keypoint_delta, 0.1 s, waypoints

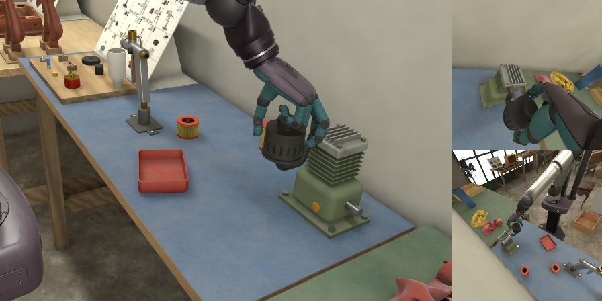R 129 341 700, -1 100 1, 98 2 -21, 76, tips 15 1 124, 24 92 125, 6 92 125, -10 40 66, -21 39 60. Camera 507, 4 48 88, 100 -8 0

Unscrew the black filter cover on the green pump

R498498502534501545472498452t500500500i500500500m500500500r500500499l500500500
